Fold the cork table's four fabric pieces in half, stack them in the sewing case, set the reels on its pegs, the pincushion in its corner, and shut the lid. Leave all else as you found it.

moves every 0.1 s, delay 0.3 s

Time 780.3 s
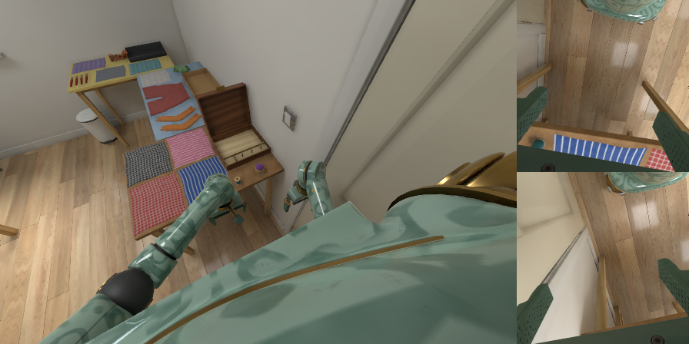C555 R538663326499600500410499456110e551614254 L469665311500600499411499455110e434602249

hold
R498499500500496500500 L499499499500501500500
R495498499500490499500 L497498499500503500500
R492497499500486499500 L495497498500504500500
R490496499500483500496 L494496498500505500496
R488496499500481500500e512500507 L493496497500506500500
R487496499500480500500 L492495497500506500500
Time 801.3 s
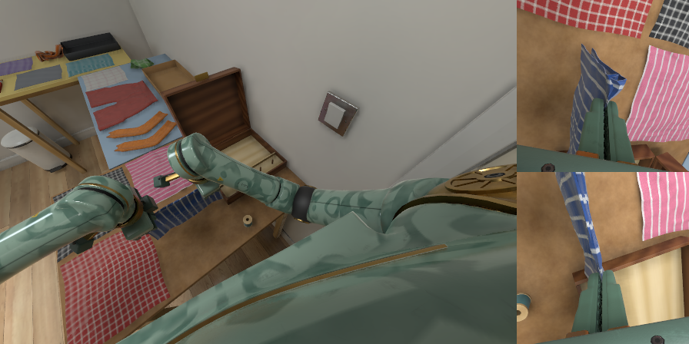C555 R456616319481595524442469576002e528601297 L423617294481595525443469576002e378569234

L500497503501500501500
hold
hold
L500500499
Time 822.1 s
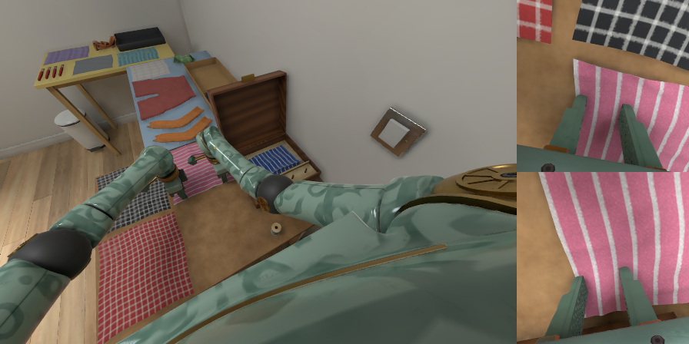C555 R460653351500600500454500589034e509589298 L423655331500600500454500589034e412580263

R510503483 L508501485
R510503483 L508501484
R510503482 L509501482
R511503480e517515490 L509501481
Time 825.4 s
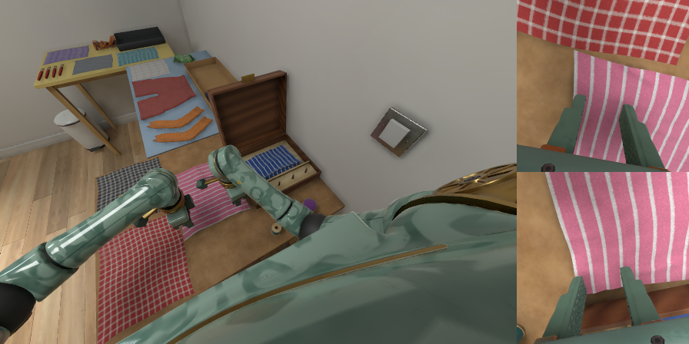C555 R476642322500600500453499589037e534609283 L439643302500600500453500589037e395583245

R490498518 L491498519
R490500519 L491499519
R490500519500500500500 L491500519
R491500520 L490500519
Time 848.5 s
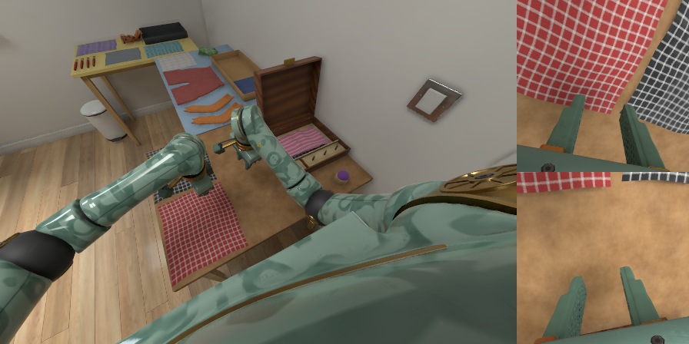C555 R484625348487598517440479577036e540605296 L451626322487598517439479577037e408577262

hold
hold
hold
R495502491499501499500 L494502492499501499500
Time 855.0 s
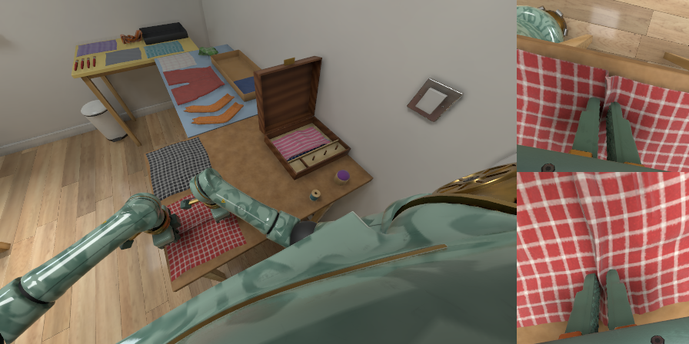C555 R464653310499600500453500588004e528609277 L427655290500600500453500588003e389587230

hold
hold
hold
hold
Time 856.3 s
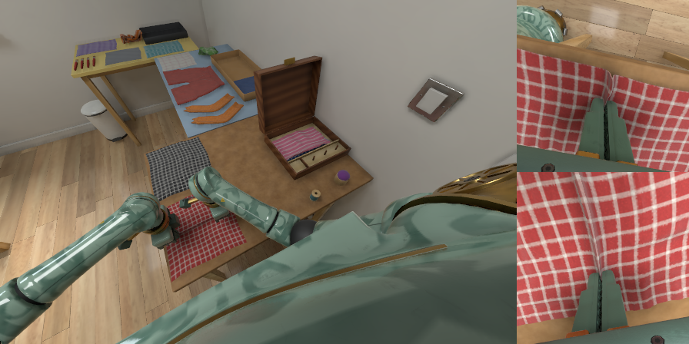C555 R464650310499600501453499588002e529609278 L427652290500600500453500588002e388585230

R499483502502500501500 L499483502503500502500e497497499
R500482502503500501500 L499483501503500502500
R500481503504500502500 L499482502503500502500
R499480504504500502500 L499480503504500502500
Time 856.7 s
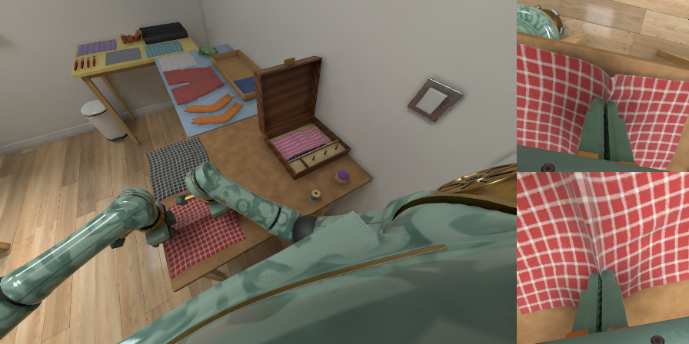C555 R464644310498600504453496588002e530608281 L427646291498600503453496588002e387584230

R499479506504500502500 L499479504505500503500
R499478507505499503500 L499478505505499503500
R499478508506499503500 L500478507506499503500
R499478510507499503500 L500478508506499504500
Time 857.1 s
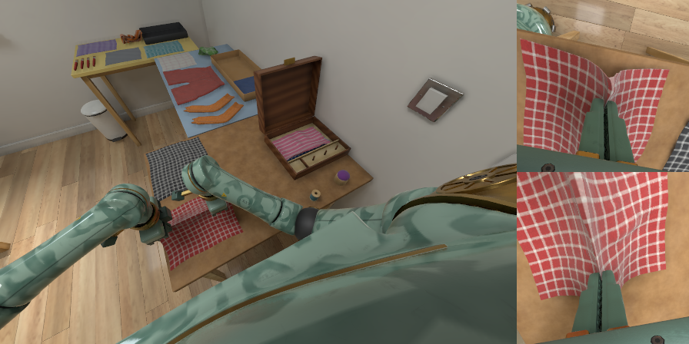C555 R464636311495599509454490588002e531607285 L426637292495600509454490588002e385581230

R499478511506499503500 L499478509506499504500
R500479511506499503500 L500479509506499503500
R500480513506499503500 L501481510506498503500
R500481515505498503500 L502481512505498503500
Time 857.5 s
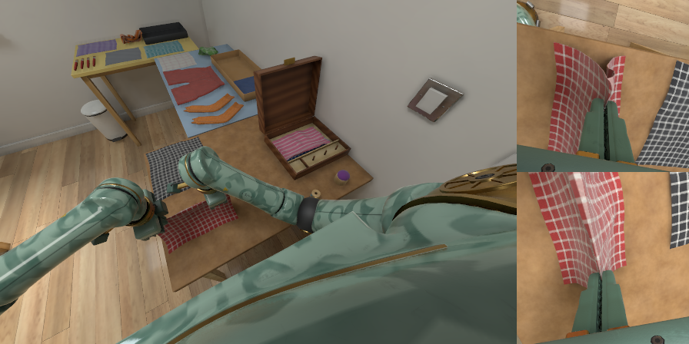C555 R463626315490598518453480586002e532605292 L426628295490598517453480586002e383578232

R502482518505498503500 L503482515505498503500
R503483520505498503500 L504482517505498503500
R503483523505497503500 L505483519505497503500
R504483525505497503500 L506483520505496504500
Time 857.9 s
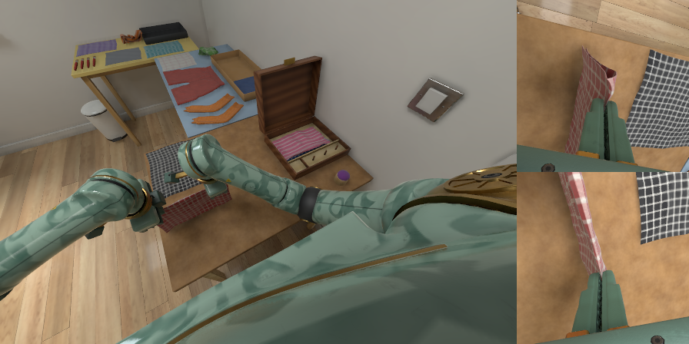C555 R463616322485595526452470582002e533602298 L427618301485595526452470582002e383574238

R505484527505497503500 L507484522505496503500
R505485526505497503500 L507485522505497503500e512497519
R503491516 L505491513
R501497505502499500500 L502496504
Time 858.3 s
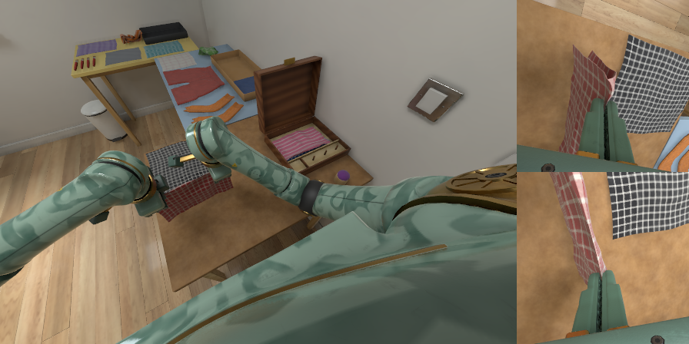C555 R464609332479592532450462578002e534600302 L429611309479592532450461577002e387571247

hold
R500500499500500500500
hold
hold
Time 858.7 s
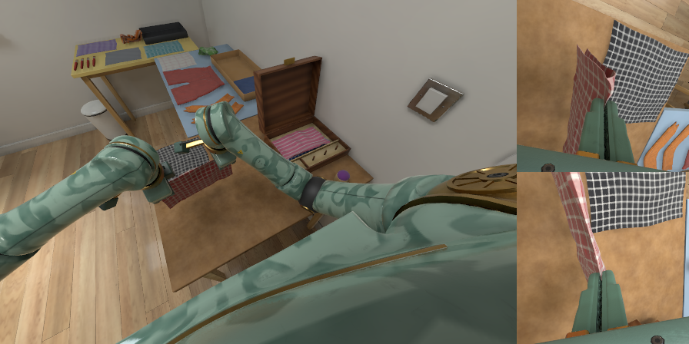C555 R465606338476591535449458575002e534599303 L431607314476591535449458575002e389570250

B500499499
B503492496
B506480490
B510468483
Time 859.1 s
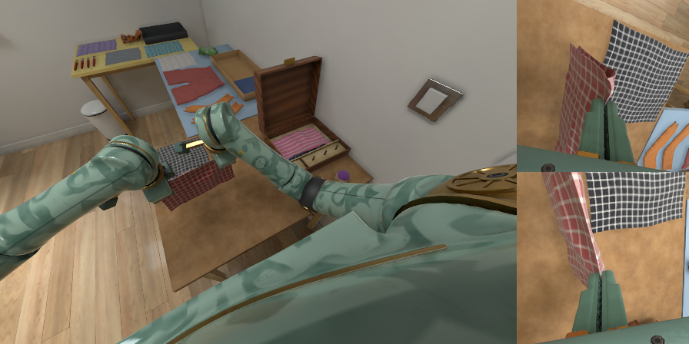C555 R465606338476591535449458575002e535599303 L431607314476591535449458575002e389570250

B513458477
B516450473
B517444470
B518440467
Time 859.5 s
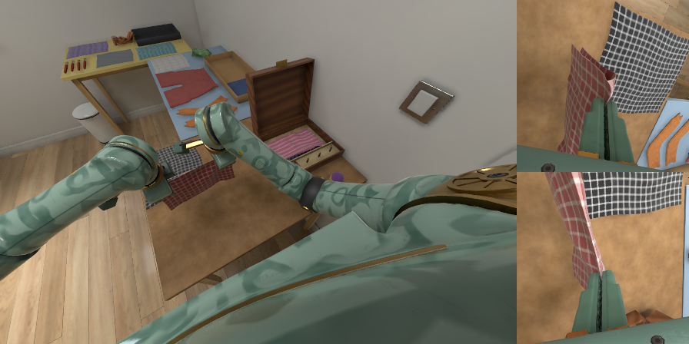C555 R465606338476591535449458575002e535599303 L431607314477591535449458575002e389571250

B518439467
R502499500 B517442468
B516446471
B514454475
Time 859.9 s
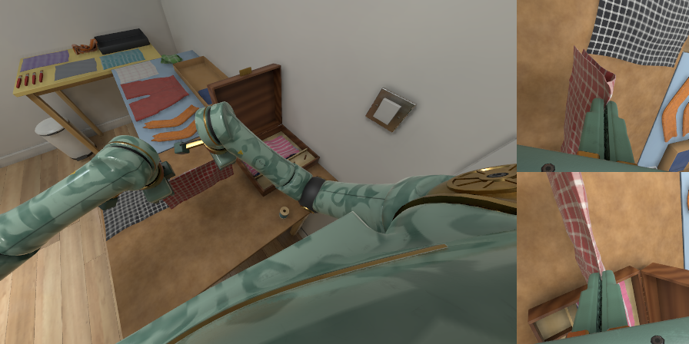C555 R465606338476591535449458575002e535599303 L431607314477591535449458575002e389570250

B512462480
B509473485
B505485491
hold
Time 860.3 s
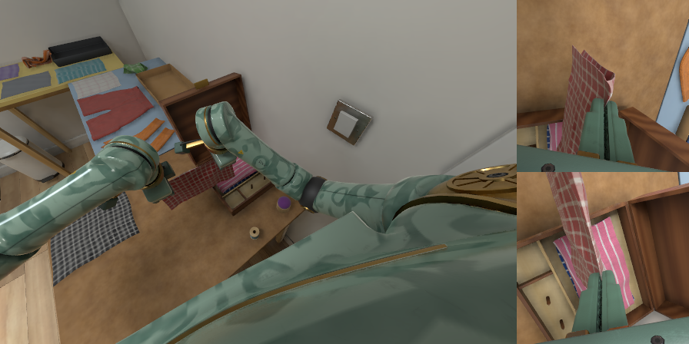C555 R465606338476591535449458575002e534599302 L430607314476591535449458575002e388570249

hold
hold
hold
hold
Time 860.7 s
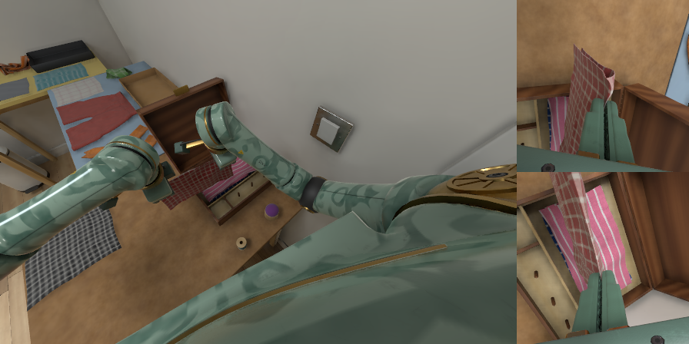C555 R465606338476591535449458575002e534599302 L430607314476591535449458575002e388570249

hold
hold
hold
hold
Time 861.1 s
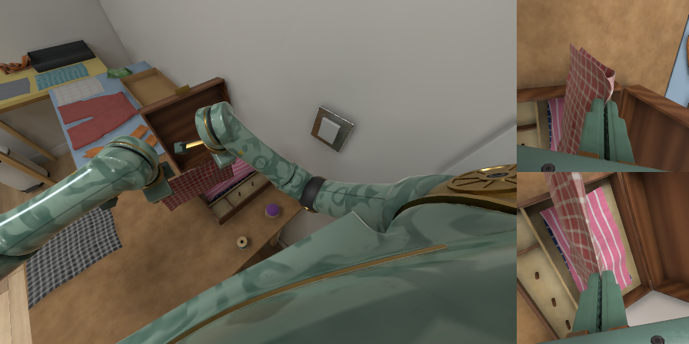C555 R465606338476591535449458575002e534599302 L431607314476591535449458575002e389570250

hold
hold
hold
hold
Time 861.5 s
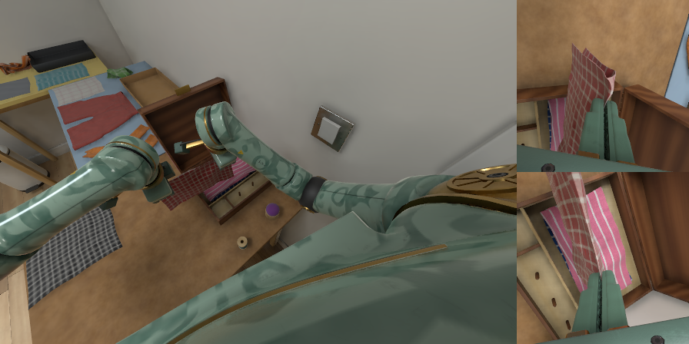C555 R465606338476591535449458575002e535599303 L431607314476591535449458575002e389570250

hold
R501499502 L501499502
R506500515501499500500 L507499513501498501500
R511500529502497501500 L513500525501497501500
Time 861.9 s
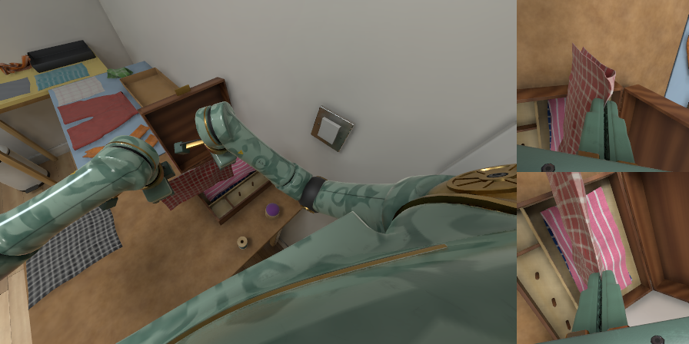C555 R465606338476591535449458575002e535599303 L431607314476591535449458575002e389570250

R513500535502497502500 L515500530502497502500
R512500534502497501500 L514499529502497502500
R510500531502497501500 L512499527502497501500
R508499530502498501500 L510500526502497501500
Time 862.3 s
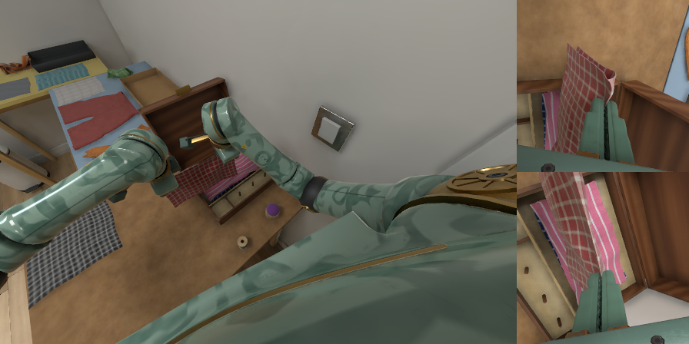C555 R468606344475590535448457573002e536600303 L433607320475590535448457574002e393570255

R506499528502498501500 L508500525502497501500
R504499526502498501500e492498500 L506499523502498501500
R502500523502498501500e486499496 L503499520502498501500
R499500520502498501500e483498496 L500500518502498501500
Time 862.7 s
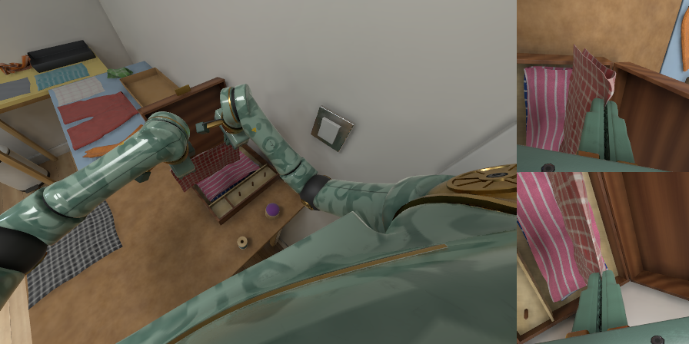C555 R472606358471589536445454570002e536599304 L439607332471589536445454570002e403569264

R497500519e483496497 L498501517502498501500
R495502519502499501500e485494499 L496502517
R494504518502498501500e488494501 L494503517501499502500
R493505518 L494505517501499502500
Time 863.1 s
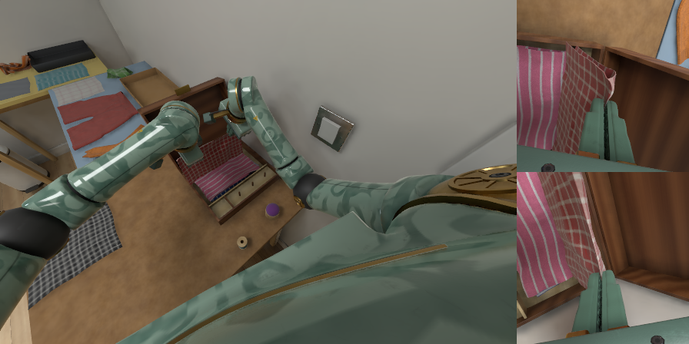C555 R472606369469588536444452567002e531597304 L440607342469588537443452567002e409568269

R493506517502499501500e486494500 L494506515502499501500
R493506514e484495497 L494507513502499501500
R495507509e488497497 L495508509
R497508506501499500500e494498498 L497508506
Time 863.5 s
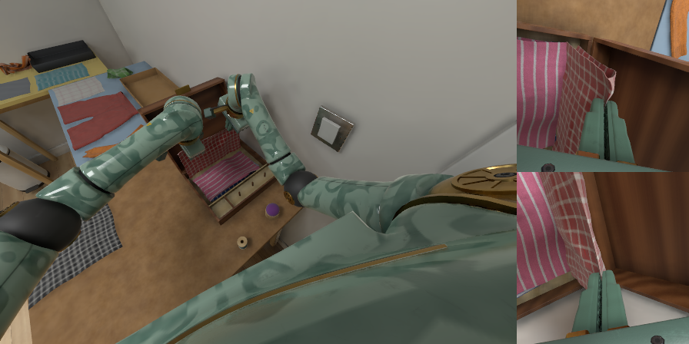C555 R469608377467587537443450565002e525594305 L438609350466587537443450565002e414567271

R500509503 L500509503
R501510500 L501510500
R502511498 L501511498
R502512497 L502512497500499500500
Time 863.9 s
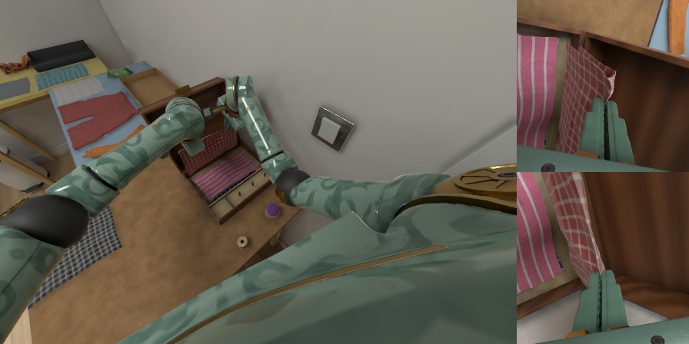C555 R467611382466586538442449564002e520593304 L436613354465586538443449564002e416567272

R503512496 L502513496
R504511496 L503512495
R505510494 L505510494
R507508492 L506508492
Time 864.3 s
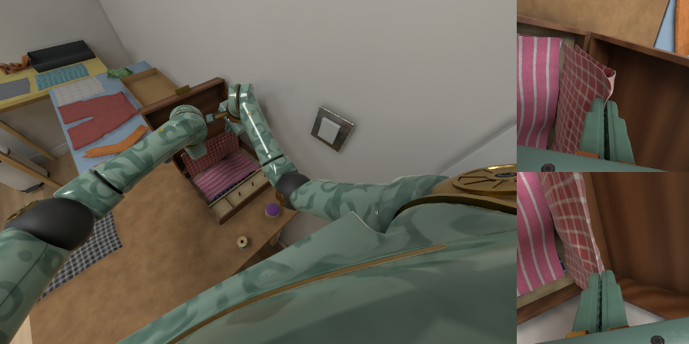C555 R468617382465586538442449563002e520594302 L437618354465586538443448564002e417569272

R509508490 L509508490
R511507488499500500500 L511507488500500499500
R512508487 L511508487499500499500
R511508487499500499500 L511508487
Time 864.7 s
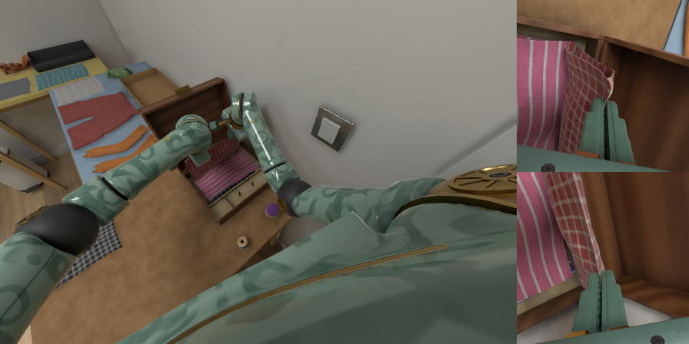C555 R470621380465586538442449563002e522597298 L439623351465586538442448563002e418572271

R511509488 L511509487499500499500
R511511488499500498500 L511511488498500499500
R511512488498500498500 L511512488498500499500
R511512488498500498500 L511512488498500498500
